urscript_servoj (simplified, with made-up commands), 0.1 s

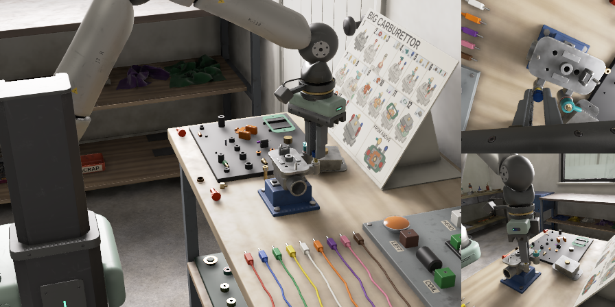R joints 76 26 -22 95 11 61 140, 13 -525 971, 0 0 -100, 88 47 0, 13. Torso joints 462. Camera -1285 -23 1649, 87 -22 -44, -26 -96 -3
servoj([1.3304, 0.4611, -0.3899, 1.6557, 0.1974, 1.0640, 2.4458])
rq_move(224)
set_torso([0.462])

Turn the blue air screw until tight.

servoj([1.3368, 0.4582, -0.3813, 1.6532, 0.1917, 1.0676, 2.4024])
rq_move(190)
